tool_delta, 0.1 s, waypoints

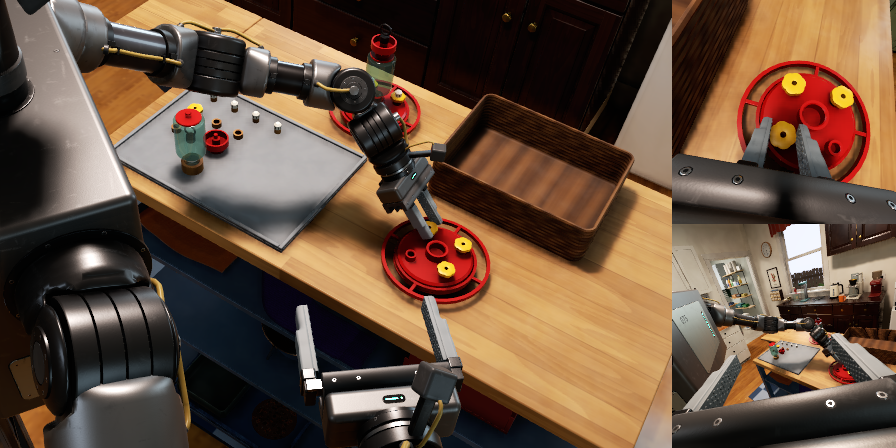R 74 608 433, -15 7 99, 99 1 15, 110. L 247 1050 953, 55 77 -31, -50 0 -87, 30. Camera 1985, 5 74 67, 100 -7 0

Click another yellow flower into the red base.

R499502500500500500500 L500500500501499499508
